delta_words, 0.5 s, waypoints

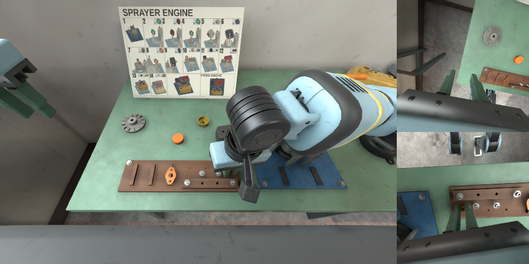R 82 370 140, 0 100 1, -98 0 -18, 12. L -319 210 201, 0 100 0, 100 0 0, 36. Base. Head 0 54. Camera 398, 0 81 58, 100 0 0

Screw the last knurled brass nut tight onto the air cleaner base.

R right 36 up 63 away 42 ccw 6 close 12 L right 0 tipaway 0 B500500500 E502498
